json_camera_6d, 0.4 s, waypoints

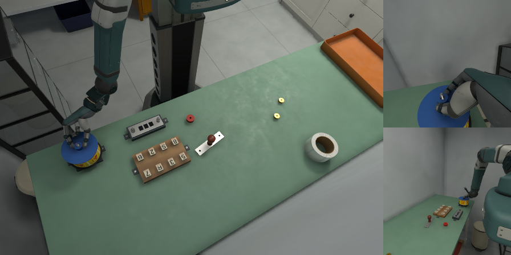R -405 59 826, 2 98 19, -99 5 -15, 14, tips 16 25 125, 15 64 126, 7 45 63. Camera 890, 8 -46 -88
{"arm": {"position": [-0.405, 0.059, 0.826], "rotation": [0.154, 0.183, -0.971, -0.988, 0.052, -0.147], "gripper": 0.014, "thumb": [0.016, 0.025, 0.125], "index": [0.015, 0.064, 0.126], "middle": [0.007, 0.045, 0.063]}}

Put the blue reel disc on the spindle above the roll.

{"arm": {"position": [-0.405, 0.059, 0.826], "rotation": [0.153, 0.183, -0.971, -0.988, 0.052, -0.146], "gripper": 0.031, "thumb": [0.015, 0.015, 0.124], "index": [0.015, 0.078, 0.126], "middle": [0.006, 0.044, 0.069]}}
